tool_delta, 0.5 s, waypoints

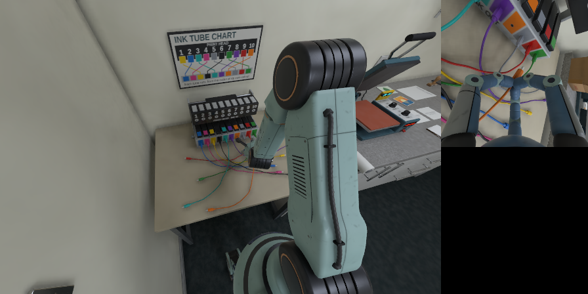R 164 631 504, 8 65 75, 90 -38 23, 1, tips 0 -10 133, 5 3 131, -8 6 133. Base. Head -14 52. Camera 1556, 0 78 62, 100 0 0

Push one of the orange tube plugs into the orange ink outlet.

R532458549518516482499t500511492i489493491m514490488 B500500500
